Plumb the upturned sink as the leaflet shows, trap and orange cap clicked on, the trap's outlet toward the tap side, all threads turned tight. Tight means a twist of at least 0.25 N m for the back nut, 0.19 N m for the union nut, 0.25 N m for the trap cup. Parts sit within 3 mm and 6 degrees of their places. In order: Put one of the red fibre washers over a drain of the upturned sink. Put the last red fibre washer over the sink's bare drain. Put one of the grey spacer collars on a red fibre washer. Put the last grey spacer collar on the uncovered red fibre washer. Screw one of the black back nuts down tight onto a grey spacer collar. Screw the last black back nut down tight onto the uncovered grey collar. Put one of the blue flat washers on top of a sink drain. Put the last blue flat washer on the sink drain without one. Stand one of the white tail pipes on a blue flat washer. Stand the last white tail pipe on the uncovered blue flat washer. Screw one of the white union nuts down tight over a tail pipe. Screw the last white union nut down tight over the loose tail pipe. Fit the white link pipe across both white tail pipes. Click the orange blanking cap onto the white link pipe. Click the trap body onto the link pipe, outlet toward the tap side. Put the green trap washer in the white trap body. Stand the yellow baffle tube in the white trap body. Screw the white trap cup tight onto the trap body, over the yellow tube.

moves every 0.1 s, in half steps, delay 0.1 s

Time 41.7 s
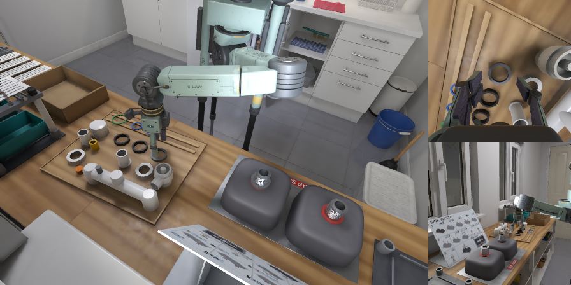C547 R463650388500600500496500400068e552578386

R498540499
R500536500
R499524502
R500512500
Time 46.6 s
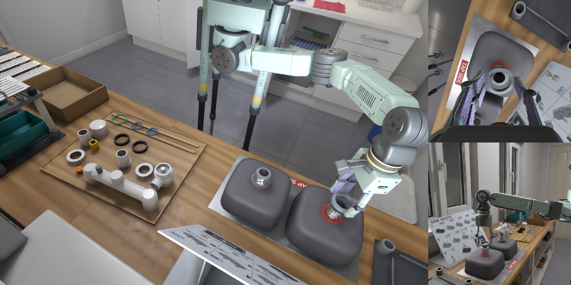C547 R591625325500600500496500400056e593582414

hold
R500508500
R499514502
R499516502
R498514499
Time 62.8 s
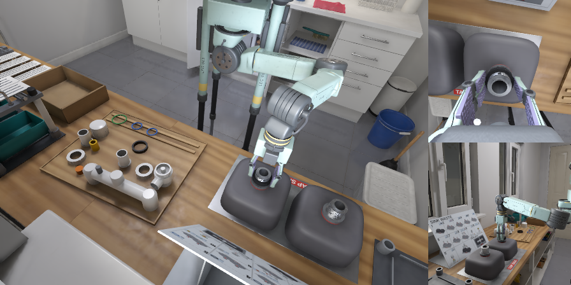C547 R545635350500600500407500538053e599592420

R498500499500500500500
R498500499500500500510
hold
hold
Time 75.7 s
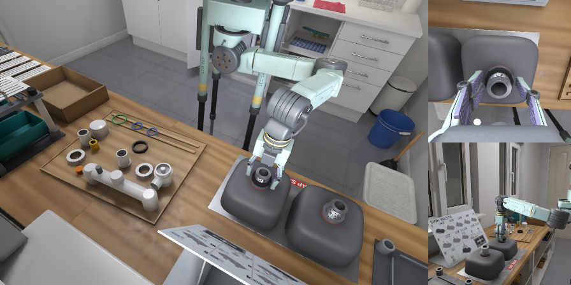C547 R544636350500600500410500543064e599592420

R502500501500454500500
R500500500500414500500
R500500500500394500500
R500500500500390500500
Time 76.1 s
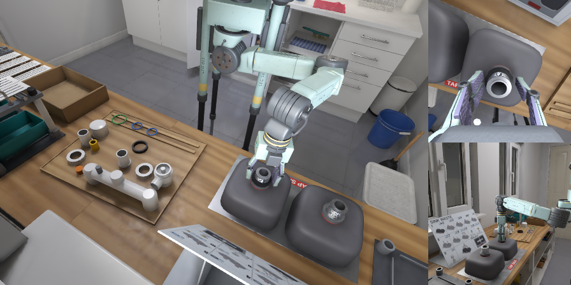C547 R544636350500600500400500502064e599590420

R500500500500388500500
R500500500500386500500
R500500500500388500500
R500500500500390500500
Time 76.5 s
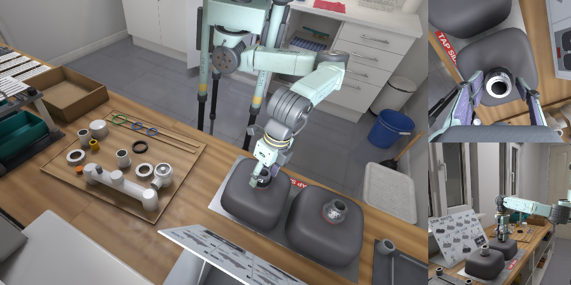C547 R545636350500600500431500428064e599586421

R500500500500390500500
R501500498500388500500
R500500500500390500500
R500500500500388500500
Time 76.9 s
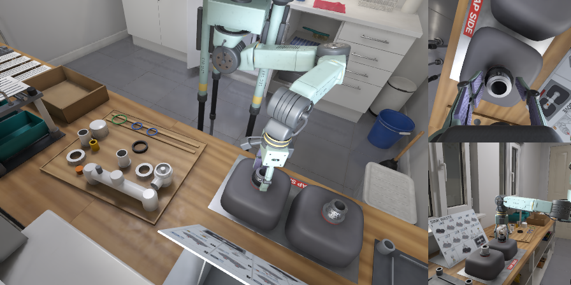C547 R545636350500600500516500401064e598580422

R500498500500390500500
R500498500499390502500
R500500500500388500500e499492504
R500500500500388500500e500500500
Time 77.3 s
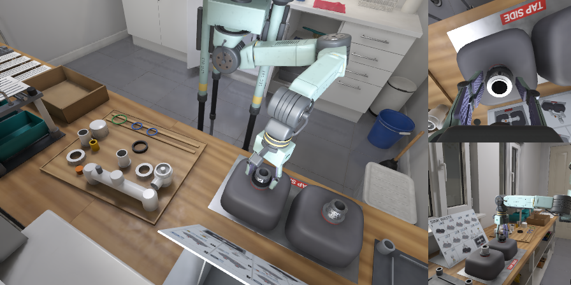C547 R545636350500600500576500435064e597575424

R500500500500388500500e499494502
R500500500500388500500e503502503
R502500501500388500500
R500500500500388500500e499494502
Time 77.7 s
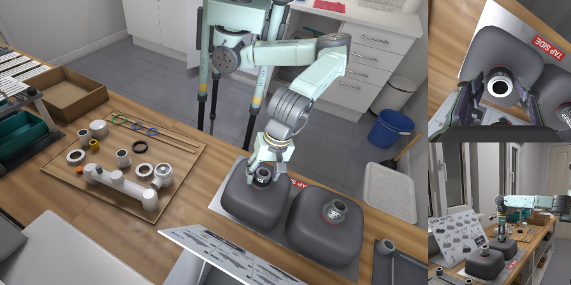C547 R545636350500600500599500512064e597575424

R500500500500388500500e501506498
R500500500500390500500
R500500500500388500500e500502500
R500500500500396500480e503510497
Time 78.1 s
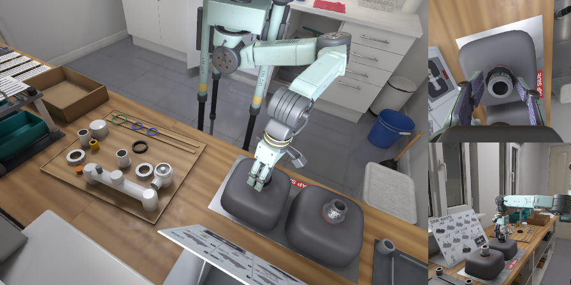C547 R545636350500600500559500581064e597574424

R500502500500434500500
R500500500500476500500
hold
hold
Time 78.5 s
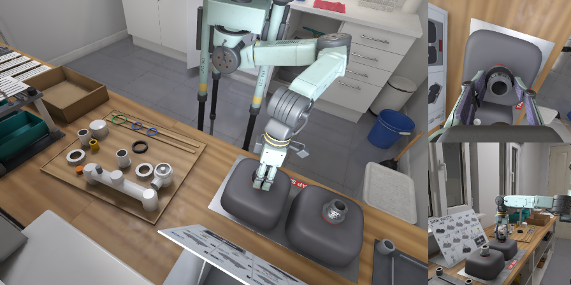C547 R545636350500600500523500597055e597575424

hold
hold
hold
R498500499500508500500
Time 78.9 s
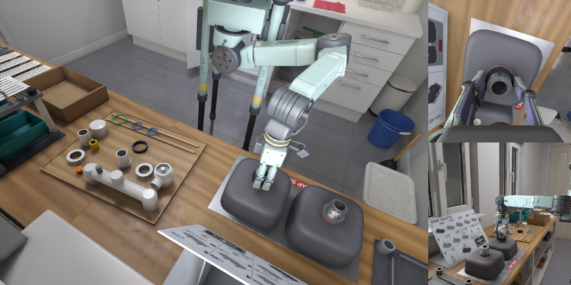C547 R545636350500600500523500597054e597575424

R498500499500546500500
R498500499500588500500
R498500499500608500500
R498500499500614500500
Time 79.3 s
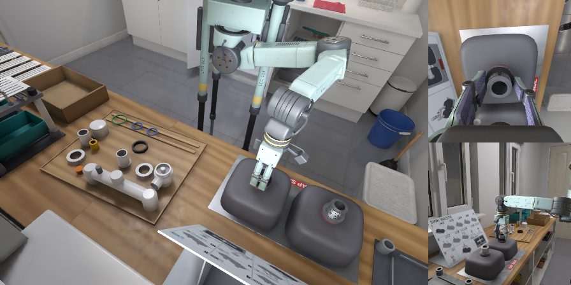C547 R545636350500600500560500580054e597577423

R498500499500612500500
R498500499500612500500
R498500499500612500500
R498500499500610500500e502530491
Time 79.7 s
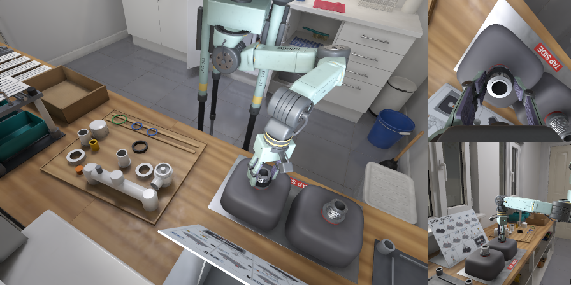C547 R545636350500600500599500511054e599583422

R498500499500612500500
R498500499500612500500
R498500499500610500500
R498500499500612500500
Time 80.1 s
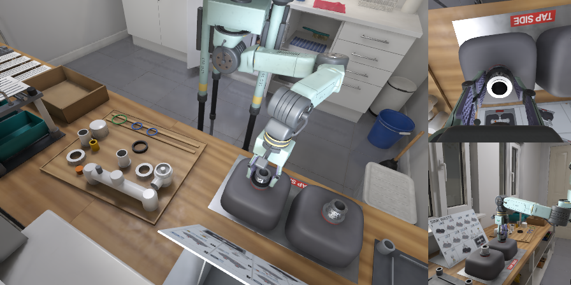C547 R545636350500600500576500435054e599588421

R498500499500612500500e500498500
R498500499500610500500e499488502
R498500499500610500500
R498500499500612500500
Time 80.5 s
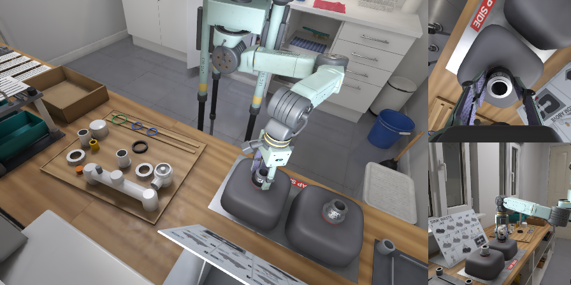C547 R545636350500600500505500400054e599589421

R498500499500612500500
R498500499500612500500e499488502
R498500499500610500500
R498500499498610499500
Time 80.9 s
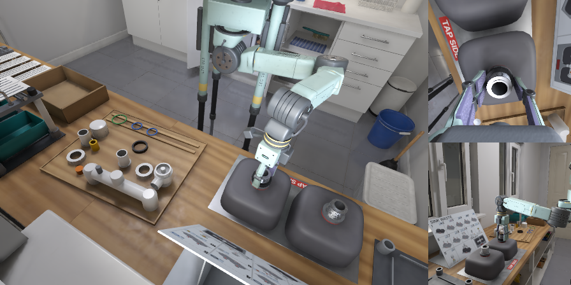C547 R545637350500600500423500436054e599590420

R498500499500610500500
R498500499500604500500
R498500499500566500500
hold
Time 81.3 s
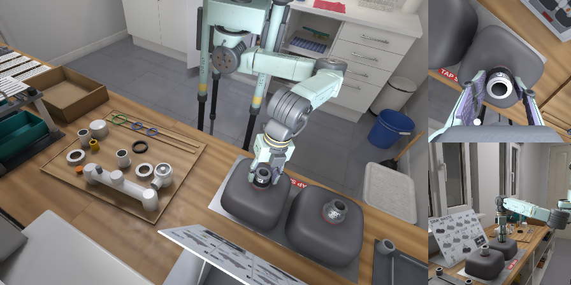C547 R545637350500600500400500494054e599592420

hold
hold
R498500499500506500512
hold
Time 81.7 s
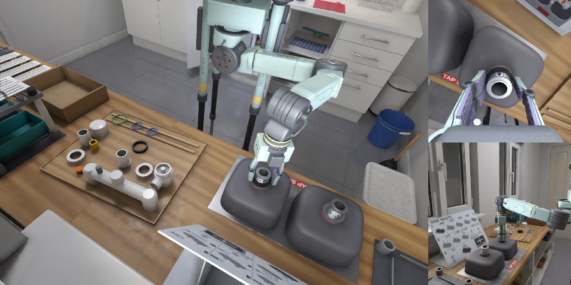C547 R545637350500600500400500498055e599593419

hold
hold
R502500501
hold
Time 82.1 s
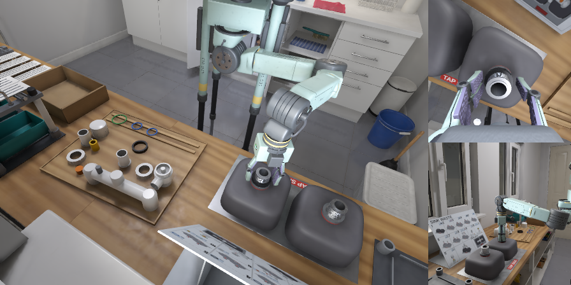C547 R544637350500600500400500500065e599593419

hold
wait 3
R500488500e499470507
R500472500e497448510
R500452500499494502500e494448508
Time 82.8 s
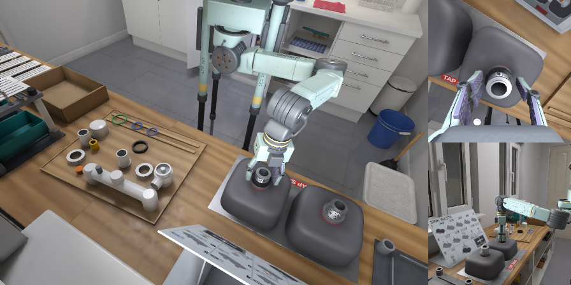C547 R545636350500600500400500500065e599590420

R493438502499484502500
R470430514500460500500
R441432529500436500503
R411452543500420500500
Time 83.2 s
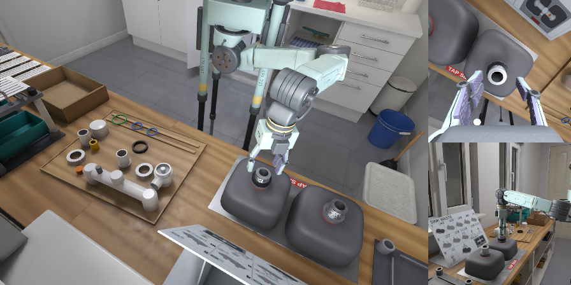C547 R542624351500600500401500486065e597580421

R393478548500414500500
R385504552502412501500e462464473
R385522552502412501500e464488462
R389536550502412501500e465514449
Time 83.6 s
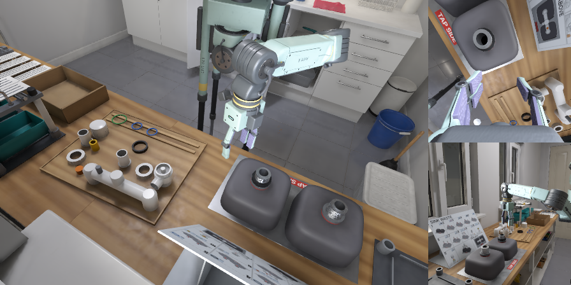C547 R521618361500600499428500431068e590569418

R392542550502412501500e460528439
R389548550500410503500e451526437
R389550550499410502500e441518437
R391550552500410500500e432514437
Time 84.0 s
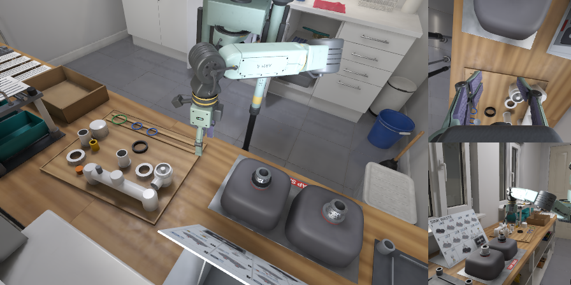C547 R498626371500600500484500401068e581572406

R393550548502412501500e423514440
R393550548500410503500e414514443
R393548548499410502500e409522444
R392546550499412502500e401510453
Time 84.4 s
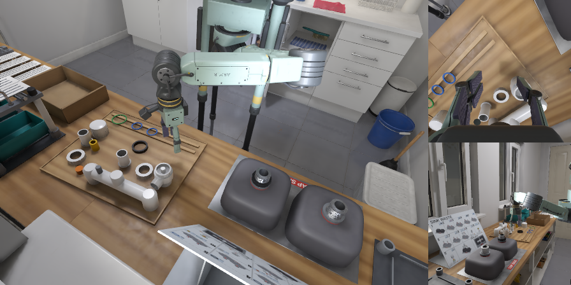C547 R472638383501600500555500416068e559575390

R393546548500414503500
R406538543499422502500
R421532538499434502500e416506479
R445522524500454503500e446530480
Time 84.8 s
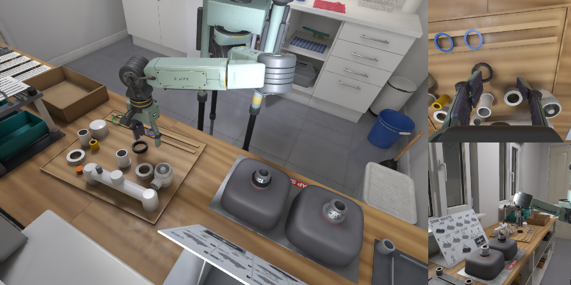C547 R450647393501600499592499461068e537575383

R467514514502472501500e466526487
R485506506502486501500e485512496
Re496504499
R500500500499500502500
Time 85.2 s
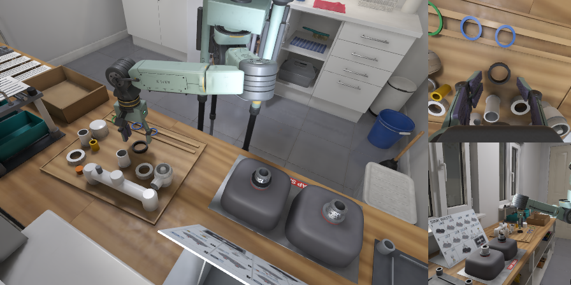C547 R444650396500600500598500479068e533578382

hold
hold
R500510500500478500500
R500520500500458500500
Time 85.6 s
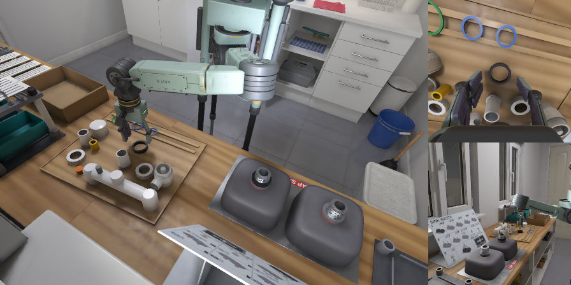C547 R444650396500600500598500479068e533578382

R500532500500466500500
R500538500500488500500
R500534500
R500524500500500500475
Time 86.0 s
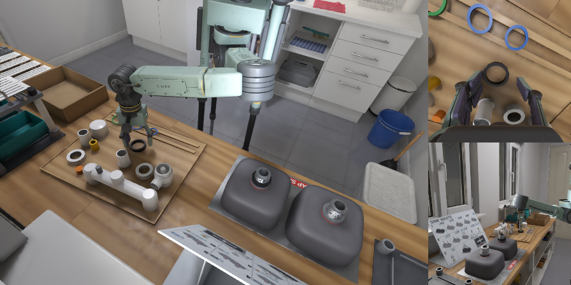C547 R444656396500600500600500500068e532579381

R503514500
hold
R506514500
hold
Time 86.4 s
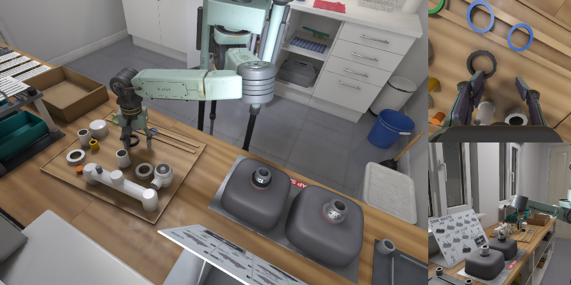C547 R443657396498600500600502500060e532580381

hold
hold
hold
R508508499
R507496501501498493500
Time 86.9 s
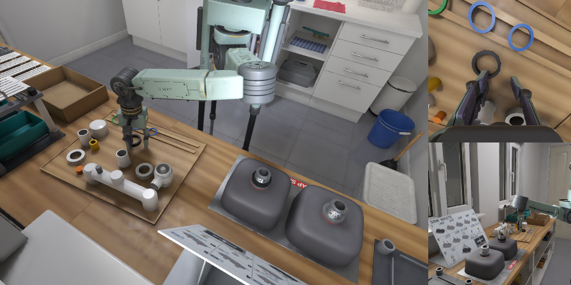C547 R443657396497600500600503500044e533580381

R499476504500486494500
R488456511500474497524
R475458526500458497500
R465478536500450497500e456492499
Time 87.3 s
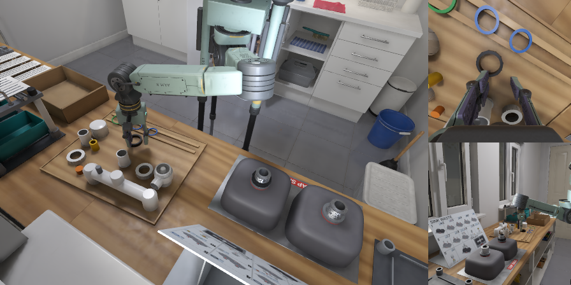C547 R442651398499600500599501514047e530575382

R468494531500458500500e460522492
R478500520500472500500e475522492
R489502509500486500500
hold
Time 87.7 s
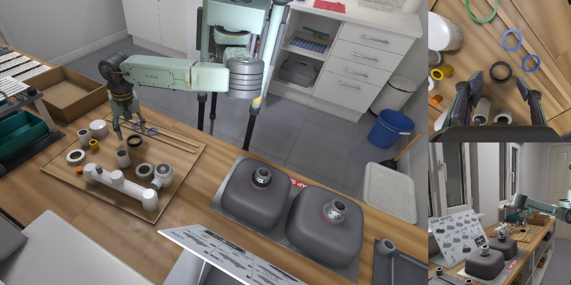C547 R436649403500600500592500540067e523578381

hold
hold
hold
hold
R504510501500506500500
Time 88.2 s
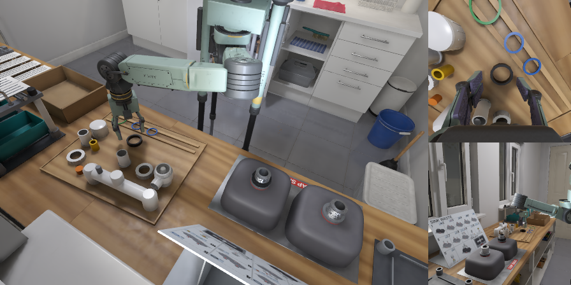C547 R436649404500600500591500540067e523578381

R507522501500510500500
R507534501500508500500
R504540501
R502536501
